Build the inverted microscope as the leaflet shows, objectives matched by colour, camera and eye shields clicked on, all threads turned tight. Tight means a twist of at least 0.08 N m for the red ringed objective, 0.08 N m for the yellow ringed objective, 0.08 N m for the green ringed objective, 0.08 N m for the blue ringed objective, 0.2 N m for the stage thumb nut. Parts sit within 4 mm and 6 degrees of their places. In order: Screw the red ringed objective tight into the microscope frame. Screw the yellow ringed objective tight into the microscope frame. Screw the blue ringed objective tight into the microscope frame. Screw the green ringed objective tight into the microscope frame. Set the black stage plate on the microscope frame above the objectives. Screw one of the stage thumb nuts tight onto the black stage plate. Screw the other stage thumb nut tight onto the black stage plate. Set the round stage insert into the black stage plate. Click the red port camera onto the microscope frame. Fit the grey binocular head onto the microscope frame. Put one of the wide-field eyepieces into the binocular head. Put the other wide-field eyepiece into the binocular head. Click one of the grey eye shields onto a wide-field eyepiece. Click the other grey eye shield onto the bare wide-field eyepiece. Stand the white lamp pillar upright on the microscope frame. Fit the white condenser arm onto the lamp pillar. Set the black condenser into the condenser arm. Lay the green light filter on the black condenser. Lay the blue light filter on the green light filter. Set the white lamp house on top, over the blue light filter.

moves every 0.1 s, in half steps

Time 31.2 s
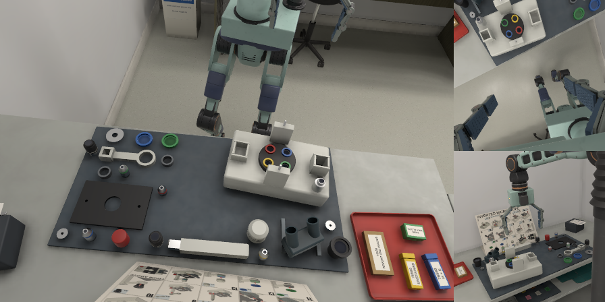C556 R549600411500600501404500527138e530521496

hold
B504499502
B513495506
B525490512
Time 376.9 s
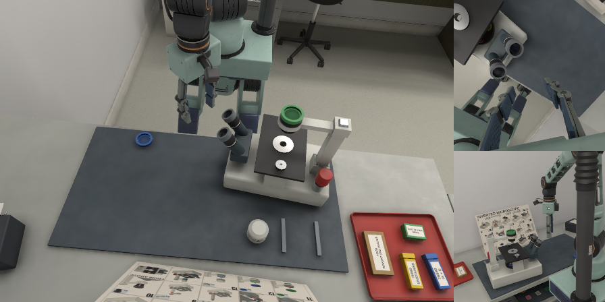C556 R485633377502600501424502435066e501520451

R400556524500542504504
R400560526500540502500
R400562526500538502500
R404564524500534504500
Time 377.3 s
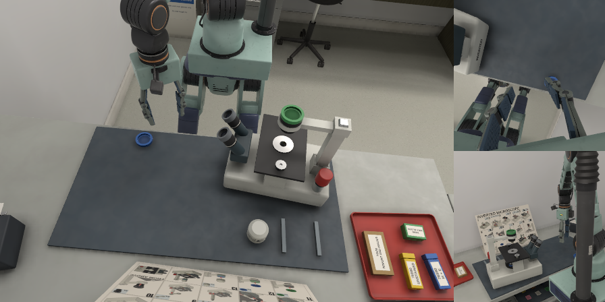C556 R463646383502600500408502461070e500522439

R406566523500530504500e487526415
R417568520500526502500e480532417
R435564515500520502500e472532430
R465554509500510502500
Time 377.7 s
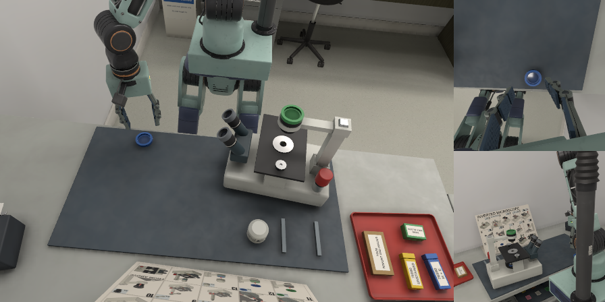C556 R447659387501600501402501479070e495528422

R490540503500504502500
R500522502
hold
hold
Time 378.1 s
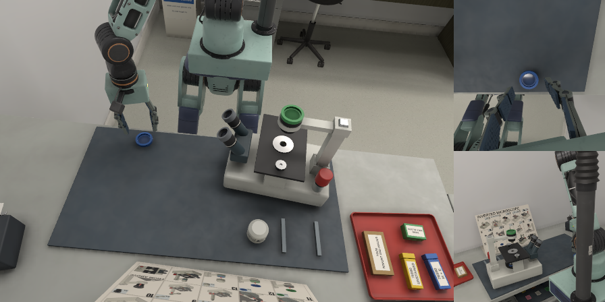C556 R444667388500600501402501482070e493531417

hold
R502516498
R500534498
R500544500
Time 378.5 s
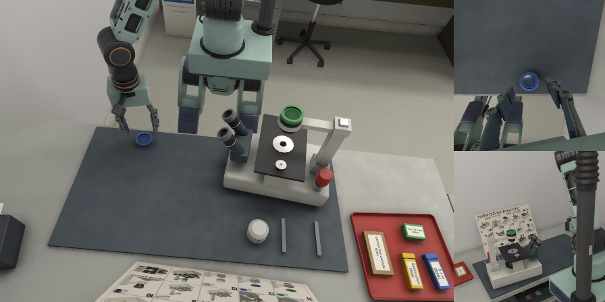C556 R444670387500600501402500482070e492532415

R500544500
R500538500
R500528500
R500514500
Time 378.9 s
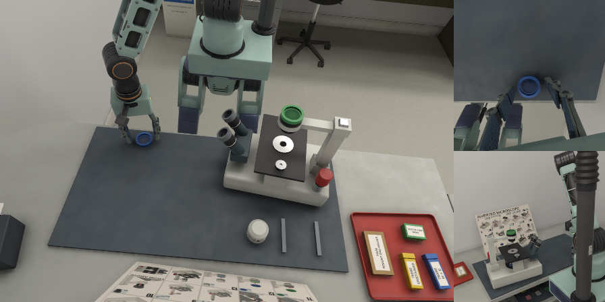C556 R444678388500600501402501482070e488536410

hold
hold
R500500500498500500478
hold
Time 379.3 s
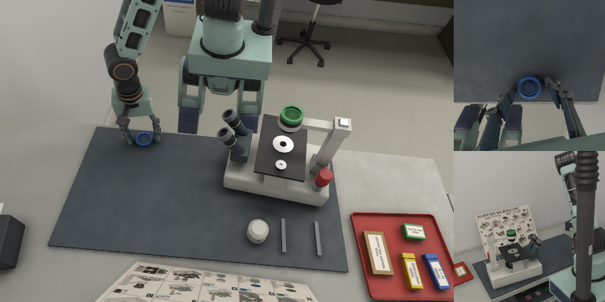C556 R444679388500600500402500482066e488536410

R500500500500500500500
hold
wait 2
R498500500500500500495
hold
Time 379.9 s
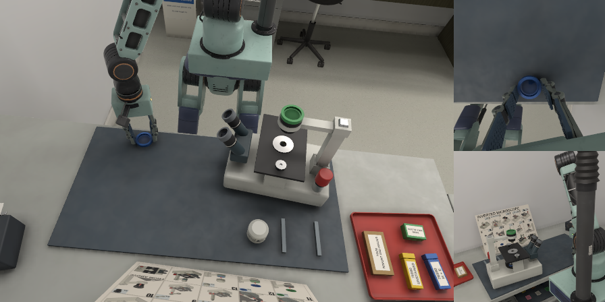C556 R444679388500600501402500482051e488536410

hold
hold
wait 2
R502474500500498500500
R506446498500496500500
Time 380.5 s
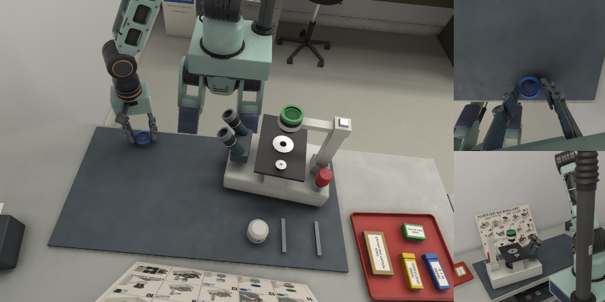C556 R444677387500600501402500481051e489535411

R524422494500492500500
R541410489500486500500e553458566
R561408485502482498500e550460578
R575412482502478498500e535464588
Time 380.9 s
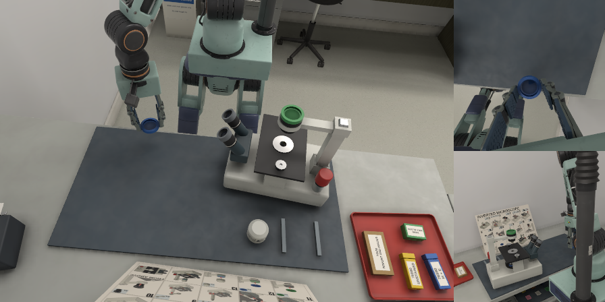C556 R454656385500600500405500470051e499526426

R585416479502474498500
R590420477500474498500
R592426475500472498500
R592430477500470498500
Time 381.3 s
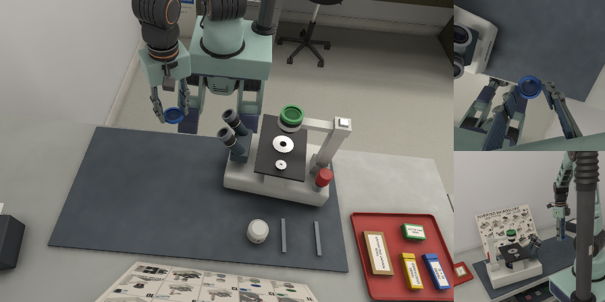C556 R474639379501600500413500451051e501521445

R598432474500470498500
R596436476502470498500
R598438476500468496500
R600438474500468496500
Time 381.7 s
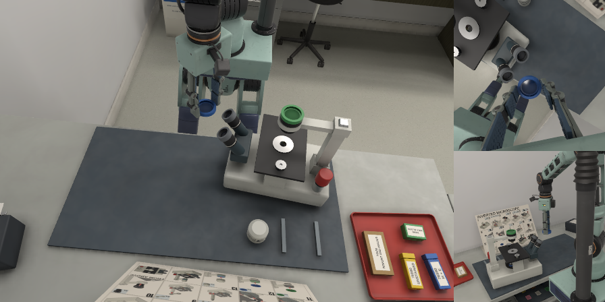C556 R495624374501600500427501432051e500520454

R598442474500472498500
R602444472500472498500
R606444474500472496500
R604446474500474496500
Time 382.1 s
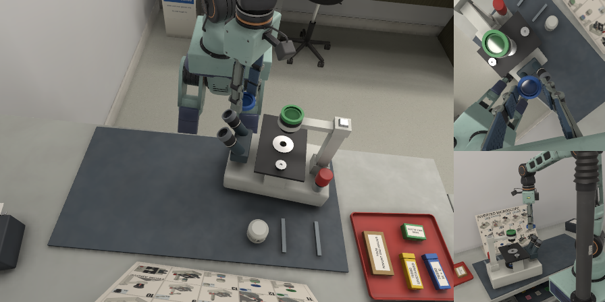C556 R517612368502600500443502418051e503520453

R604452474500478498500
R602460474500480498500
R589476479498484498500
R569494483498490498500
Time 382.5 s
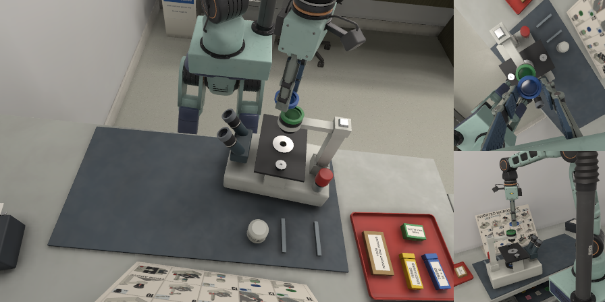C556 R538604363502600500455501411051e509521446

R537514489500494498500
R514528495
R502522500
hold
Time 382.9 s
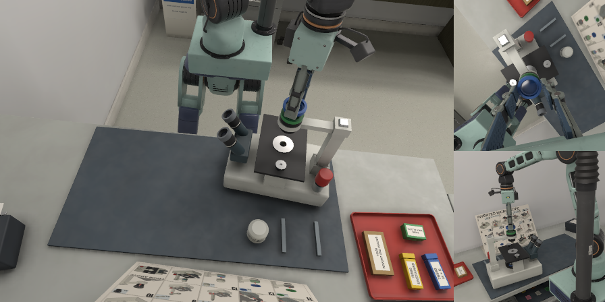C556 R541609362503600501457502410051e512521443

hold
hold
R500506498505500510500
R500510498507500517500
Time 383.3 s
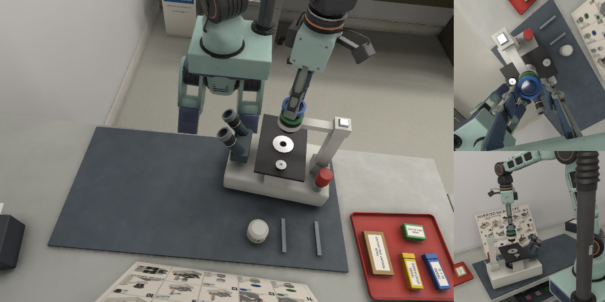C556 R541609362499600503456502410051e513522442

R504512498507500517500
R502508500505500512500
R500508500
R502508500
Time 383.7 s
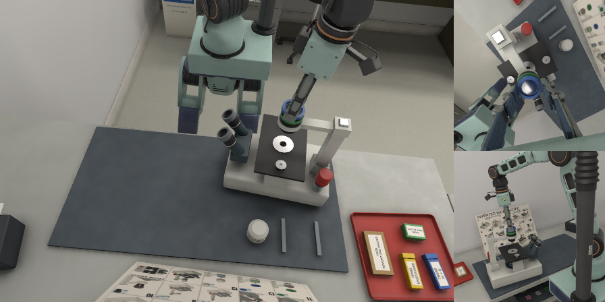C556 R542611362491599505456501410051e517523438

R504506500
R504504500500500498500
R502504500497500492500
R498504500493500485500
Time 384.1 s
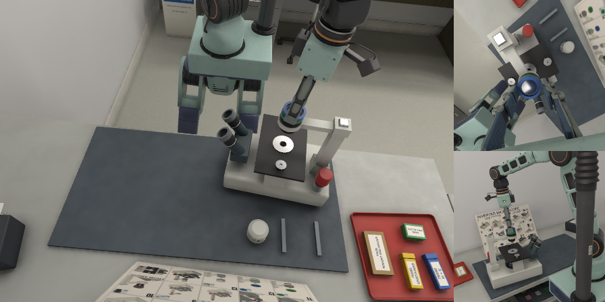C556 R542612361496600504457502410051e516523439

R494502502493500485500
R496502502495500488500
R498502500
hold
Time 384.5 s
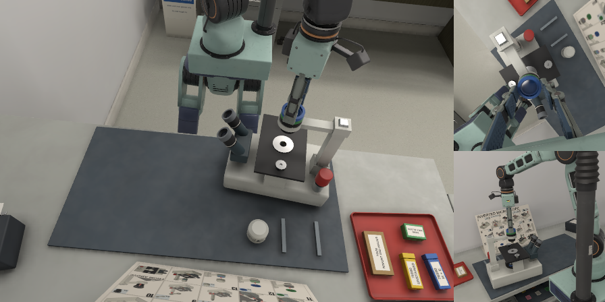C556 R541613362503600501457502410051e512522442

hold
R500500500498500500515
hold
R500500500500500500500
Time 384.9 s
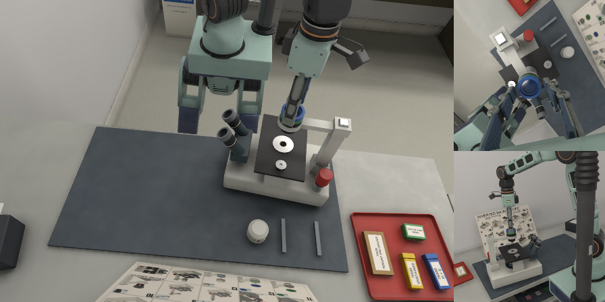C556 R541613362503600500457501410066e512521443

hold
hold
hold
R502478498
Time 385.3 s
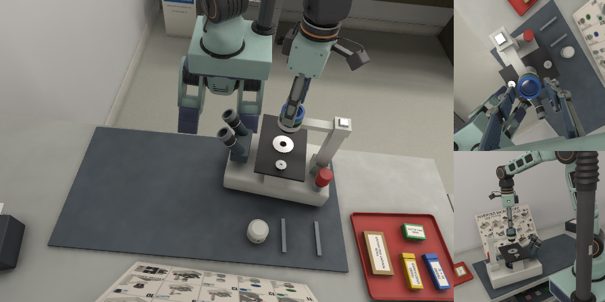C556 R541613362503600500457501410066e512522443

R507460489
R525466464500502500500
R541488433e549522440
R537516407502504502500
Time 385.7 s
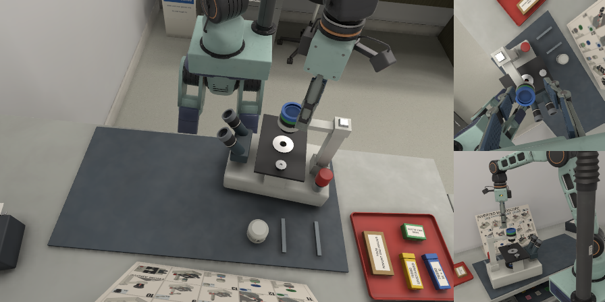C556 R547607351503600501455502410066e517524436

R522534398500506502500
R494550398498508500500
R473562408498506500500
R457572417498506500500
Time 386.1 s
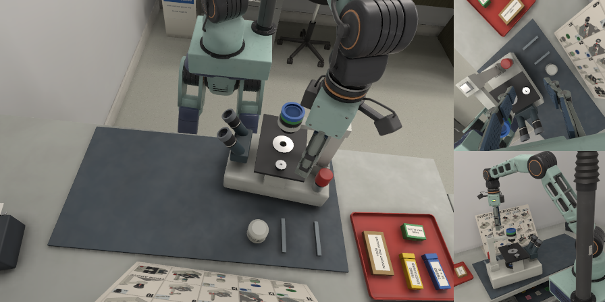C556 R545618330501600501451502413066e526534417

R448580426498508502504
R443586438498508502500
R444594450498506500500
R451600462498506500500
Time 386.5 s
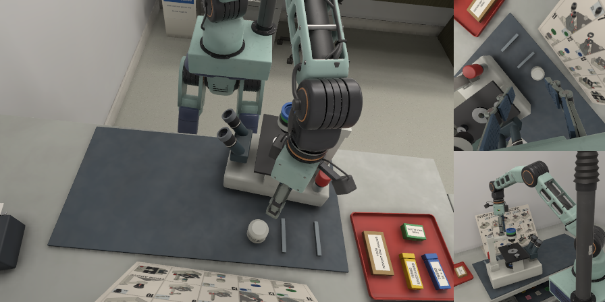C556 R535635319500600501447501415070e525544403

R460602473498506502500e503538460
R471600484498504502500e507536467
R483590491498504500500
R492564497
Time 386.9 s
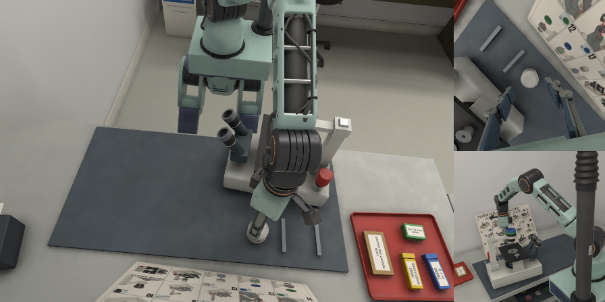C556 R528658315500600501444501417070e526552395

R498542500
R500522502
R500506500
R500500500
hold
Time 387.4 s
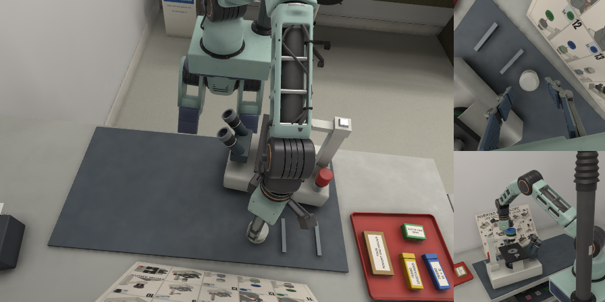C556 R528663315500600501444500417070e526554393

R500502500
R500516500
R500532500
R498544500
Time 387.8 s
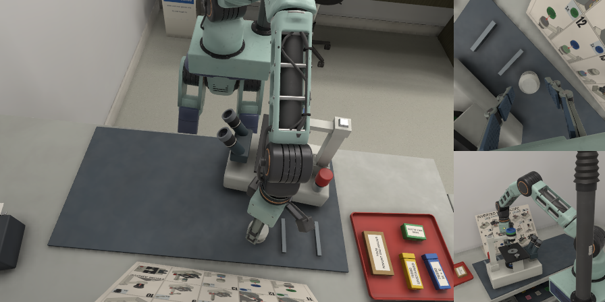C556 R528667314500600501444500417070e526555392

R498546500
R500538500
R500526500
R500514500
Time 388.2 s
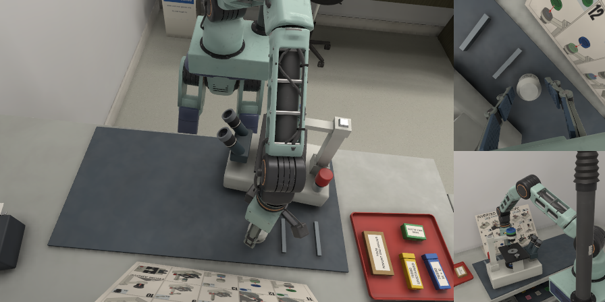C556 R528675315500600501444500417070e526559389

hold
hold
R500498500500500500477
hold
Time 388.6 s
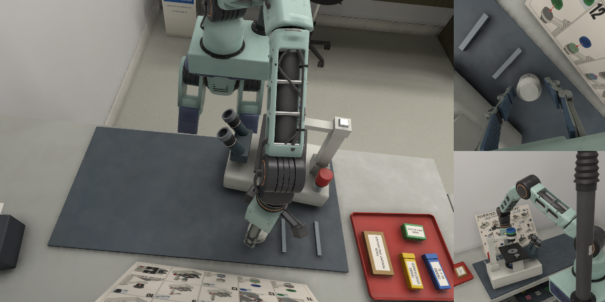C556 R528675315500600501444500417064e526559389

R500500500
hold
hold
hold
R500500500500500500495
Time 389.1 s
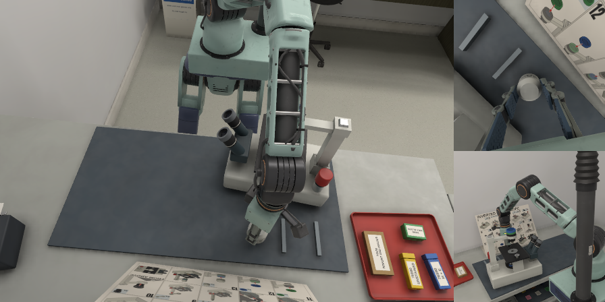C556 R528675315500600501444500417051e526559389

hold
hold
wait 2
R500476500
R500450502
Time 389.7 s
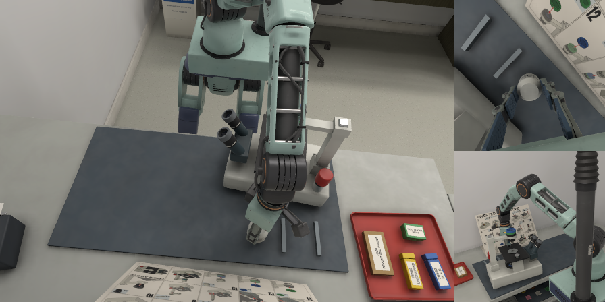C556 R528671315500600501444500417050e526558390

R503420508500498500500
R505402516
R506394526500496500500e500448548
R509392533500494498500
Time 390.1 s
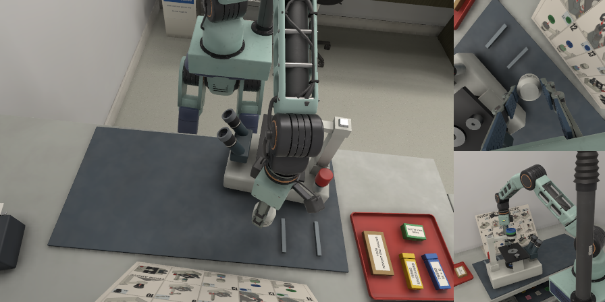C556 R529653318500600500445500416050e525548399

R511394539502494498500
R511392543502494500500
R512396547502494500500
R514400551502494498500
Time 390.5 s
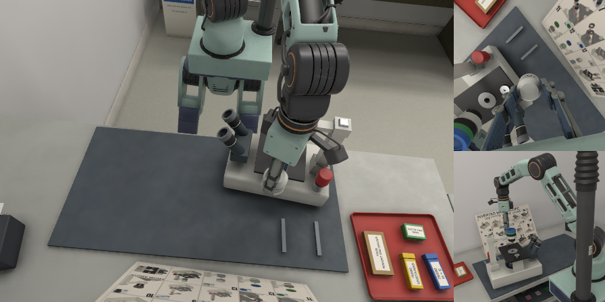C556 R531627329501600500450501414050e522536412

R514402557500494498500
R517408561500494500500
R519412567502494500500
R520416571502494498500
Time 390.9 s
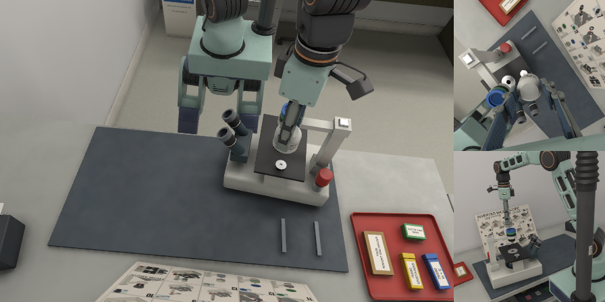C556 R535609341502600499453500412050e518527427

R522424579
R522440583502496500500
R522476573502496500500
R518508555
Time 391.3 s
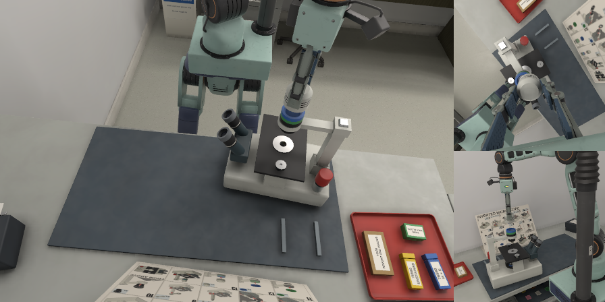C556 R540597359503600499456501410050e512522442

R510526531
R505530510
R502522500
hold
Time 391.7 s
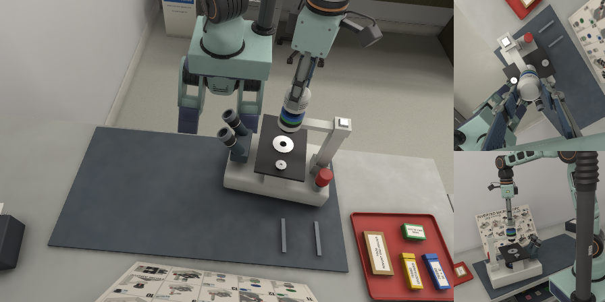C556 R541602362503600500456502410050e511521444

hold
hold
R502504500503500508500
R504510498507500515500
R506512498507500515500
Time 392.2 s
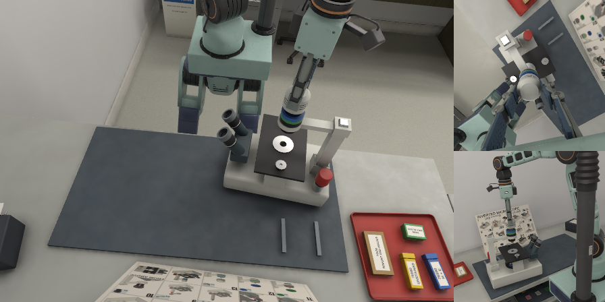C556 R541603362498600503456501410050e513522442

R504508498505500512500
R500506500
R502506500
R504506500
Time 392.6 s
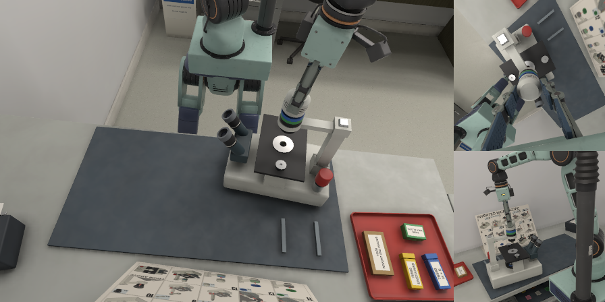C556 R542605361492600505456501410050e515523439

R504504498500500498500
R500502500497500492500
R494502502493500485500
R492502503493500485500
